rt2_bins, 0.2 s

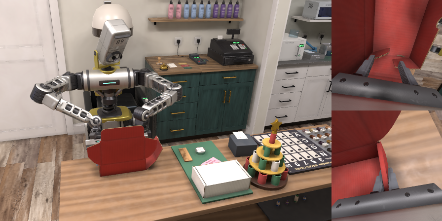R 517 -100 35, 59 1 -81, 2 -100 0, 10. L 521 112 77, 3 0 -100, -100 6 -3, 64. Base. Camera 1707 -110 906, -86 25 -44, 26 97 3

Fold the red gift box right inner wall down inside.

0 128 128 117 128 128 128 239 128 128 128 128 128 128 107 128 128 128
